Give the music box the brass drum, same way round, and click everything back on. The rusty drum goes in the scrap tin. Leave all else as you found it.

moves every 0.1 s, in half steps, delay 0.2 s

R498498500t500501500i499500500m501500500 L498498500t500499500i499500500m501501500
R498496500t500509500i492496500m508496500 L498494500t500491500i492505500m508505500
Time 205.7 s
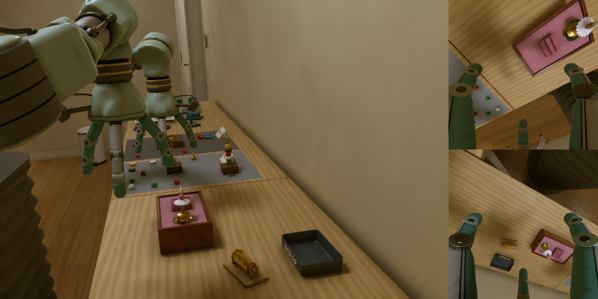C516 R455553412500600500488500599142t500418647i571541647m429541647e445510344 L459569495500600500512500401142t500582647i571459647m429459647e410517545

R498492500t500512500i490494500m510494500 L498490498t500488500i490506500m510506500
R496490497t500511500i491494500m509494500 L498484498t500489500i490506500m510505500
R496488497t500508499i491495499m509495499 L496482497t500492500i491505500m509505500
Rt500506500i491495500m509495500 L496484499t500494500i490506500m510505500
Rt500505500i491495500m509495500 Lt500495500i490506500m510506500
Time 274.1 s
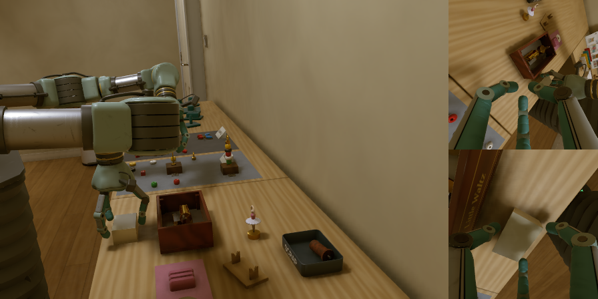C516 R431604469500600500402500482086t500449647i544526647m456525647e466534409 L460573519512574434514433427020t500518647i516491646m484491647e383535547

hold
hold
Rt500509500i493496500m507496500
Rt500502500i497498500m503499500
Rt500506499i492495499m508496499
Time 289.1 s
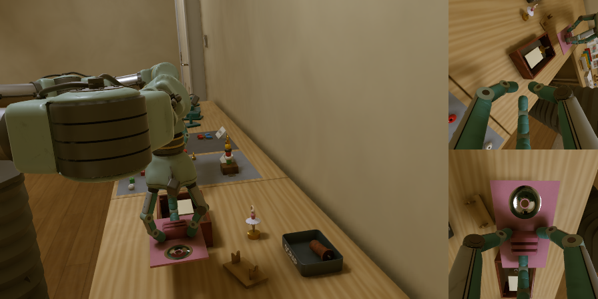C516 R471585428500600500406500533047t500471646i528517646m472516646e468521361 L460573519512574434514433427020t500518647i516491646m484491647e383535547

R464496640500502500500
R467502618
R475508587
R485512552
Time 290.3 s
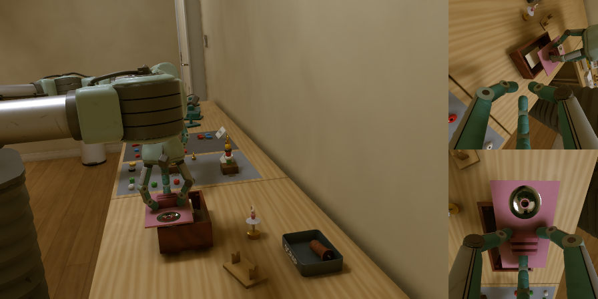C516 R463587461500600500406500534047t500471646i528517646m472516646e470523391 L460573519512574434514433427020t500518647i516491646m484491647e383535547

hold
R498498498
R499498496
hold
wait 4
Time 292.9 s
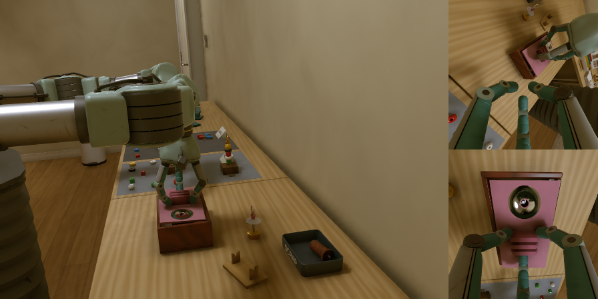C516 R469591472493600504407492535047t500470646i529517646m472516646e469527400 L460573519512574434514433427020t500518647i516491646m484491647e383535547

R505500493499500496500
R503502496497500493500m519490493
R498506500493500491500
R496508499493500491500
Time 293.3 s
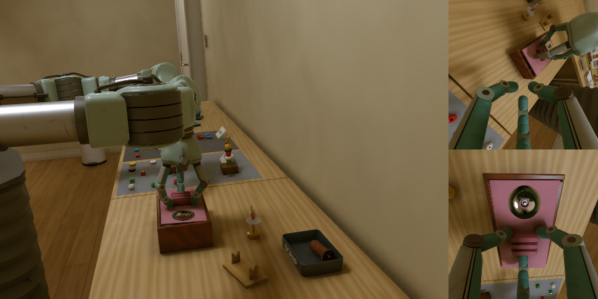C516 R469591472494600504406493535047t500471646i529517646m472516646e469527399 L460573519512574434514433427020t500518647i516491646m484491647e382535547

R496510501493500491500
R494510501
R496506501498500498500
hold
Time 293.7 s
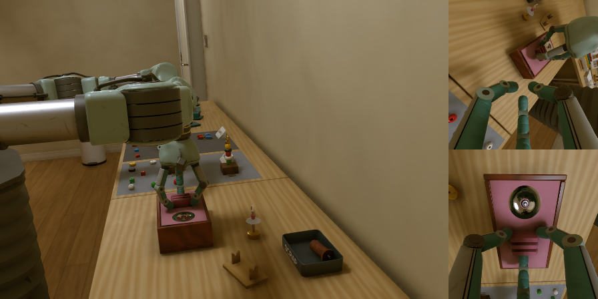C516 R469593472498600501406498535047t500471646i529517646m472517646e469527401 L460573519512574434514433427020t500518647i516491646m484491647e383535547

hold
hold
Rt500511496i485490494m515492495
Rt500504499i495496499m505497499
Rt500499500i501500500m499500500
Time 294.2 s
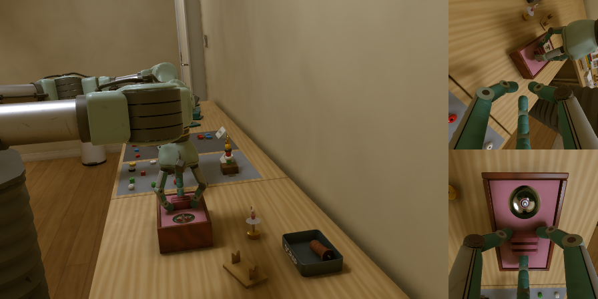C516 R469594472499600500406499535049t500470647i530517647m472517646e469527402 L460573519512574434514433427020t500518647i516491646m484491647e383535547

Rt500498500i502501500m498501500
Rt500497500i502502500m497502500
Rt500496500i503502500m497502500
Rt500492500i505503500m495503500
Rt500494500i503501500m496502500
hold
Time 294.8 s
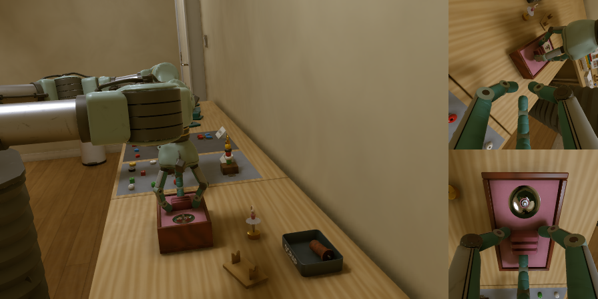C516 R469594472499600500406499535059t500464647i533519647m468519647e469527402 L460573519512574434514433427020t500518647i516491646m484491647e383535547

R498498498m499500500
R498496498
R498480498
R505462495500504500500
R531450487500512500500
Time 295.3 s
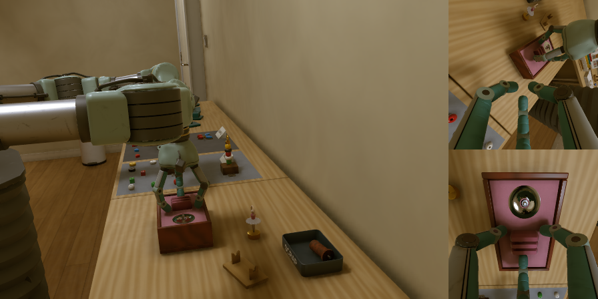C516 R469593472499600500406499535064t500461647i535520647m466520647e469527402 L460573519512574434514433427020t500518647i516491646m484491647e383535547

R561452478500524500500
R593464469500534500500
R612480465500540498500
R621490460500544498500
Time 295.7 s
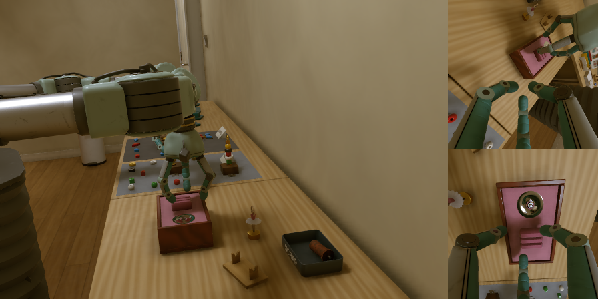C516 R476587470499600500410499544064t500461647i535520647m466520647e469522400 L460573519512574434514433427020t500518647i516491646m484491647e383535547

R623496460500544498500
R619496460500544498500
R610498462500540498500
R586498470500532498500
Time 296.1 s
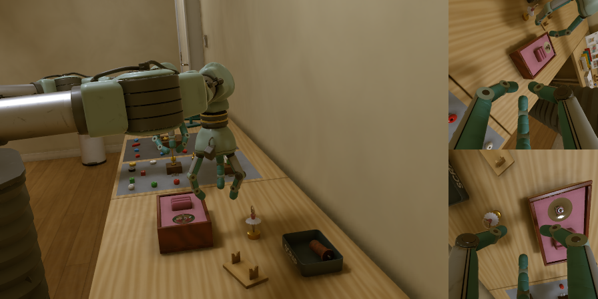C516 R496586464499600500423499564064t500461647i535520647m466520647e469522398 L460573519512574434514433427020t500518647i516491646m484491647e383535547

R561498478500524498500
R535496488500514498500
R518496491500508498500
R509496495
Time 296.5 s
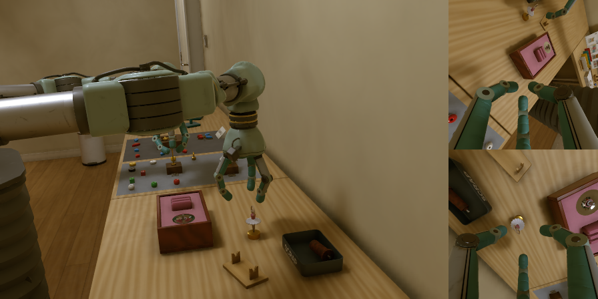C516 R508586460499600500434499575064t500461647i535520647m466520647e469523401 L460573519512574434514433427020t500518647i516491646m484491647e382535547

hold
hold
hold
hold
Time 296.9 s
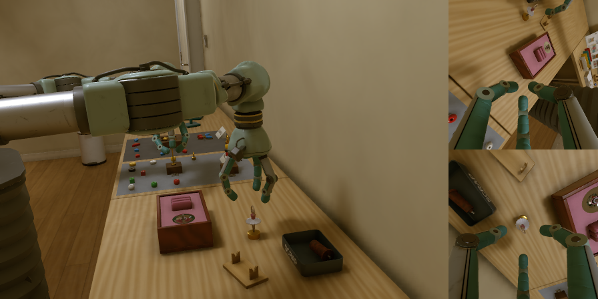C516 R510586460500600500435500576064t500461647i535520647m466520647e469523401 L460573519512574434514433427020t500518647i516491646m484491647e382535547

R499514496t500505500i492496500m507496500
R501532492498502500500i491495500m509495500
R501552492t500505500i495498500m504497500
R501562494t500505500i496498500m504498500
R499568496t500503500i499500500m501500500
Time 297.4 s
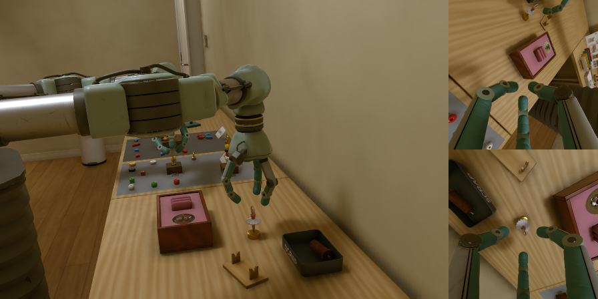C516 R510590459500600500435500576050t500465647i528516647m472516647e469525402 L460573519512574434514433427020t500518647i516491646m484491647e382535547

R496570497t500504499i494496498m506496498
R496568497t500502500i499499500m501499500
R496566499t500506498i493496498m507496498
R496552499t500501500i501501501m499501501
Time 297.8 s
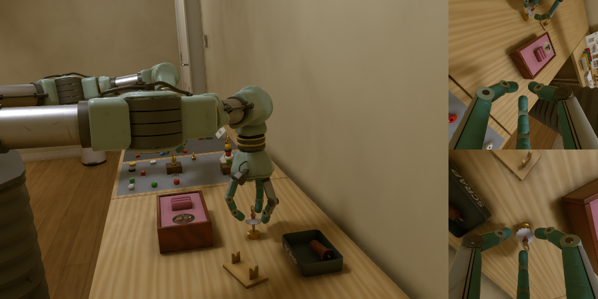C516 R510601459500600499436500576042t500470646i524514646m476514646e468532403 L460573519512574434514433427020t500518647i516491646m484491647e382535547

R496538499
R498524498t500498501
R498512498
hold
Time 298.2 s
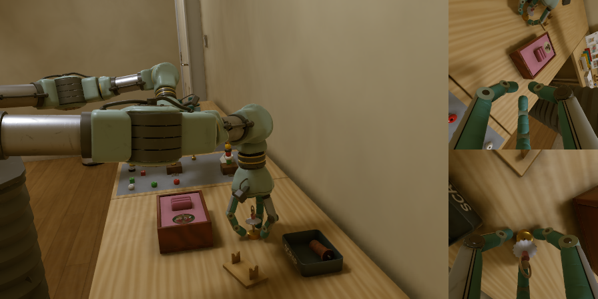C516 R510609459500600499435500576042t500471646i525515647m475514646e468536404 L460573519512574434514433427020t500518647i516491646m484491647e382535547

R496500497
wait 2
Ri501500500
Rt500504500i497498500m503498500
Rt500505500i496497500m504497500
hold
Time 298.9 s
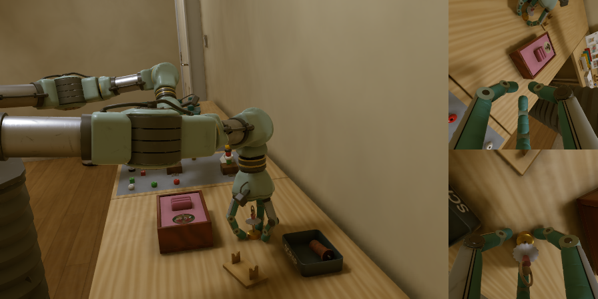C516 R510610459500600500435500576043t500471646i525515647m475515647e468537404 L460573519512574434514433427020t500518647i516491646m484491647e382535547

Rt500505500i496497500m504498500
Rt500505500i496497500m504498500
Ri496497500m504498500
Rt500505500i495498500m504498500
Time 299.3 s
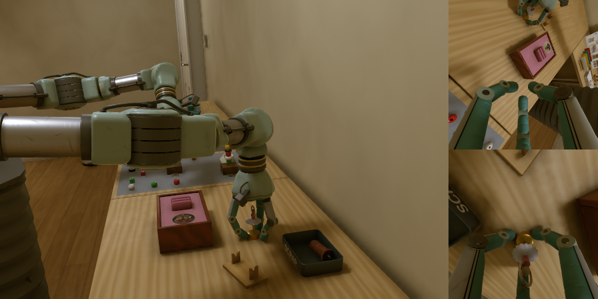C516 R510610459500600500435500576033t500476646i521512647m479512647e468537404 L460573519512574434514433427020t500518647i516491646m484491647e382535547

Rt500500501i499500500m502499500
Rt500503499i495497498m505497498
Rt500507496i490494495m509494495
R496496499t500510495i487492493m513493493
R496480499
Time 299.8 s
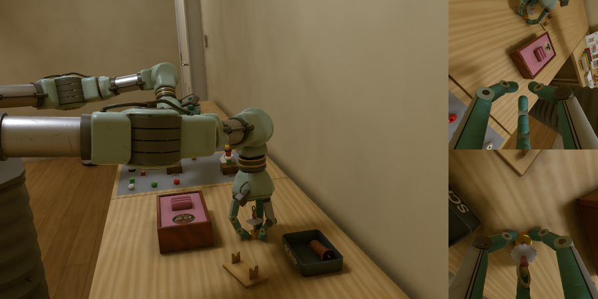C516 R510610459500600500435500576025t500480647i518510647m482510646e468537404 L460573519512574434514433427020t500518647i516491646m484491647e383535547

R496456499i488493494m511494495
R496422497
R492396497
R474388496
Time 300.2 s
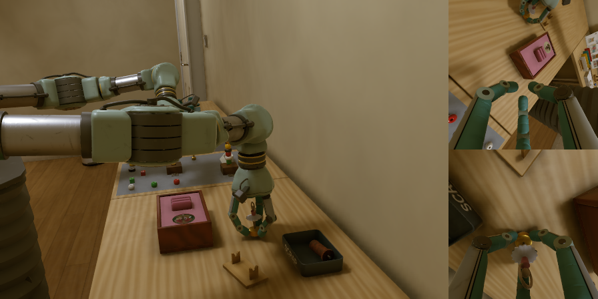C516 R510606459500600499435500576024t500481646i518510646m483510646e468536404 L460573519512574434514433427020t500518647i516491646m484491647e383535547

R450396495
R418426494
R390458493500502500500
R371482492
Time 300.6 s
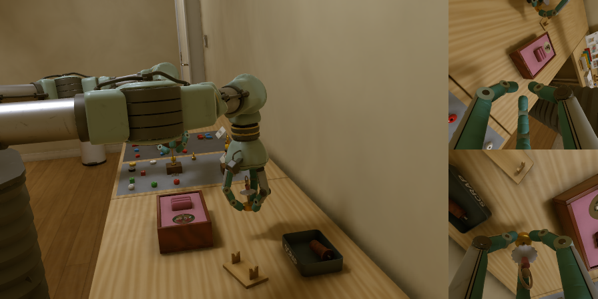C516 R506590459500600500435500576024t500481646i518510646m483510646e469526399 L460573519512574434514433427020t500518647i516491646m484491647e382535547

R364494491
R368498491500502502500
R375500493
R404504494500502502500
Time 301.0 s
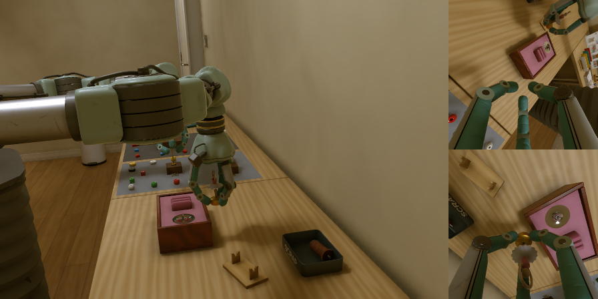C516 R485587458501600500436501577024t500481646i518510646m483510646e470523388 L460573519512574434514433427020t500518647i516491646m484491647e383535547

R434508495
R462508495
R478506498
hold
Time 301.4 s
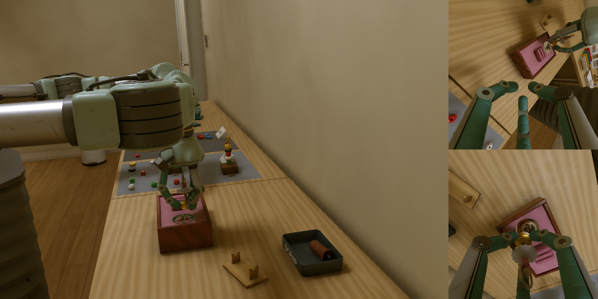C516 R472588457500600500437501578024t500481646i518510646m483510646e471525387 L460573519512574434514433427020t500518647i516491646m484491647e383535547

hold
hold
hold
hold
hold
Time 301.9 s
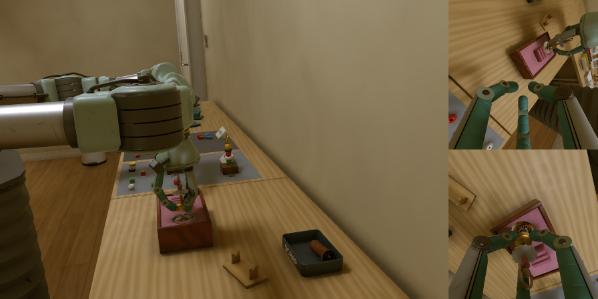C516 R471589457500600500437500578024t500481646i518510646m483510646e470526387 L460573519512574434514433427020t500518647i516491646m484491647e383535547

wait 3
R498508498
R498518498
R500524498
R500522498
R500516500
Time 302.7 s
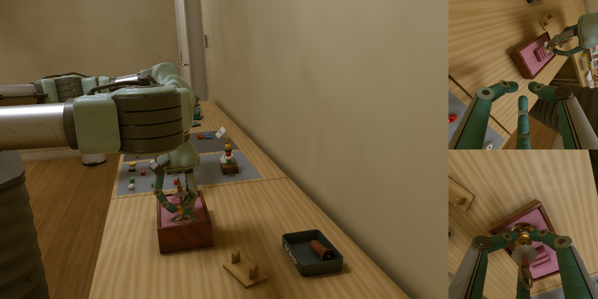C516 R471591457500600499437500578024t500481646i518510646m483510646e470527387 L460573519512574434514433427020t500518647i516491646m484491647e383535547

R498514500
hold
hold
hold
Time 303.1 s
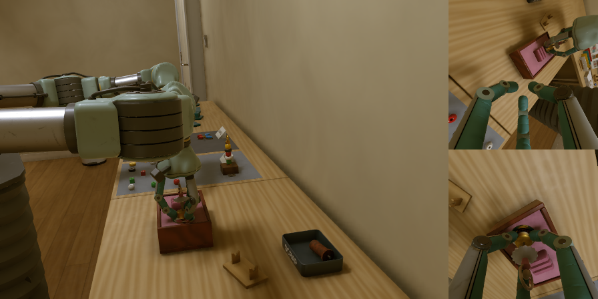C516 R471594457500600499437500578024t500481646i518510646m483510646e470529387 L460573519512574434514433427020t500518647i516491646m484491647e383535547

hold
Rt500504498i494496497m505497498
Rt500501500i499500500m500500501
Rt500499500i501501500m499501500
Rt500498500i502501500m497501500
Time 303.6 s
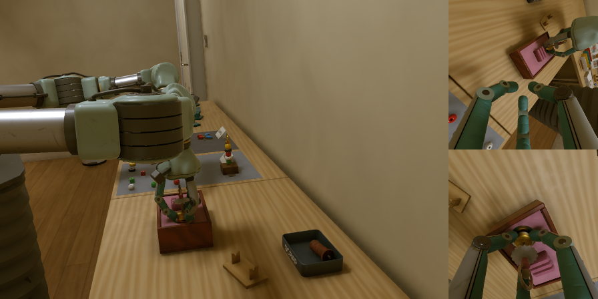C516 R471594457500600500437500578024t500480646i518510646m483510646e470529387 L460573519512574434514433427020t500518647i516491646m484491647e383535547

Rt500496500i503502500m497502500
Rm497502500
Ri502501500m498501500
Rt500498500i501501500m498501500
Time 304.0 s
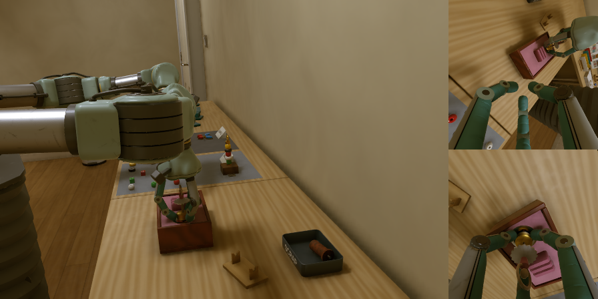C516 R471594457500600500437500578031t500477646i521511646m480512646e470529387 L460573519512574434514433427020t500518647i516491646m484491647e383535547

Ri501501500
hold
R498494500t500499500
R496486499m499500500
R496480497
R496476497
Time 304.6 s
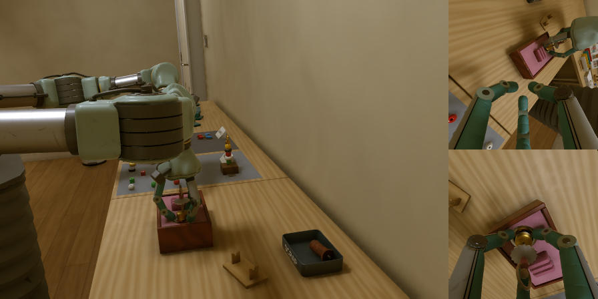C516 R471594457500600500437500578036t500474646i523513647m478513646e470529387 L460573519512574434514433427020t500518647i516491646m484491647e383535547

R498480498
hold
hold
hold
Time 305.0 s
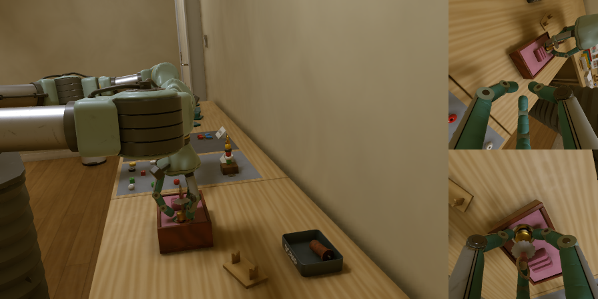C516 R471591457500600500437500578037t500474646i523513647m477513646e470527386 L460573519512574434514433427020t500518647i516491646m484491647e383535547

hold
Rt500504500i496498500m503498500
Rt500505500m508495500
Rt500505500i496498500m504498500
Rt500505500i496498500m504498500
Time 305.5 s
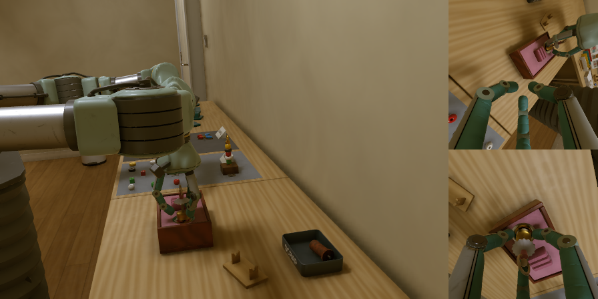C516 R471591457500600500437500578033t500476646i521512647m478512646e470527386 L460573519512574434514433427020t500518647i516491646m484491647e383535547

Rt500505500i496498500m503498500
Ri496498500
Rt500508496i489493494m512493494
Rt500501500i498499500m501500500
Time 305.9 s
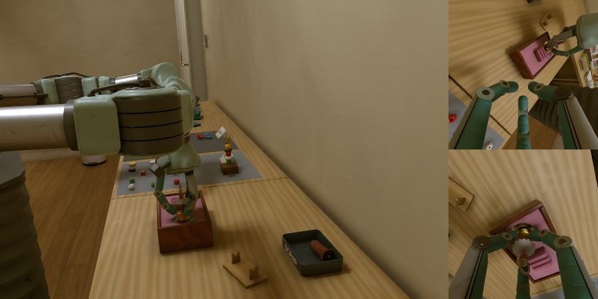C516 R471591457500600500437500578021t500482646i517510647m484509647e470527387 L460573519512574434514433427020t500518647i516491646m484491647e383535547

R498498500t500504498i494497497m506497497
R498504500t500503500i497498499m503499499
R498512500t500505498i494497497m506497497
R498518500t500496502i504502503m495503503
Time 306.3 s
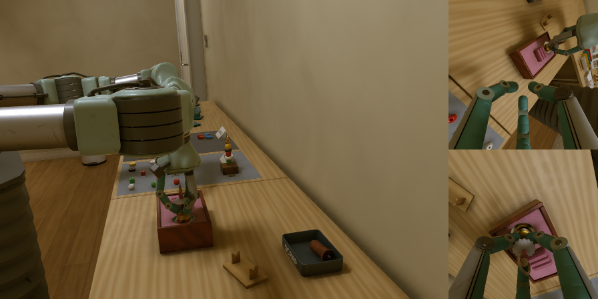C516 R471591457500600500437500578010t500487645i511506644m490506644e471527387 L460573519512574434514433427020t500518647i516491646m484491647e383535547

R498524500t500495502i506503503
R498528500t500494503i507504504m492504504
R498532500t500494503i508505504m491505504
R498534500500498500500t500493504i509506505m490506505
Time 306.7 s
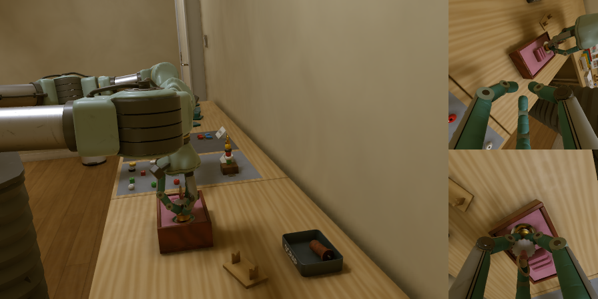C516 R471592457500600500437500578007t500487644i510505644m491505644e470528387 L460573519512574434513433427020t500518647i516491646m484491647e383535547

R498532500i510507505m489507505
R498524500t500492504i511507506m488507506
R498514498t500491505i512508507m487508506
R498504498500500502500t500490505i513509507m487508506
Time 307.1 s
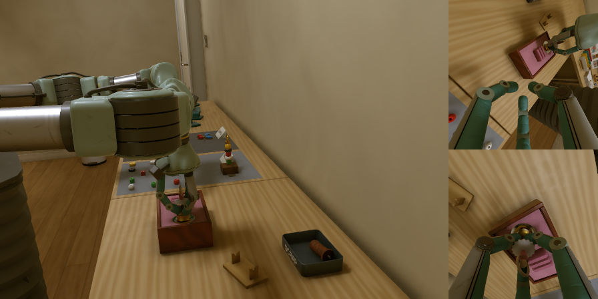C516 R471592457501600500437501578007t500487645i510505644m491505644e470528387 L459573518512574434513433427020t500518647i516491646m484491647e383535547

R498496498t500496502m486509507
R496496497t500503499i513510507m487508506
R494496497t500505498i513510507m502499499
Rt500504498i513510506m507496497
